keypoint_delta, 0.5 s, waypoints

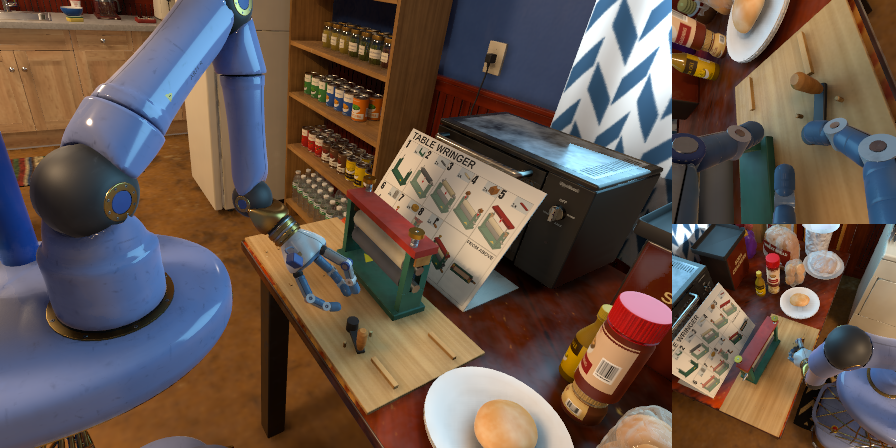R 62 516 605, 74 58 -33, -52 81 26, 38, tips 0 -27 146, 24 13 146, -23 14 147. Base. Camera 606, 5 51 86, 100 -9 0

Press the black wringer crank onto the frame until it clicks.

R506519498504495499499503498t500500500i500500500m500500500 B500500500
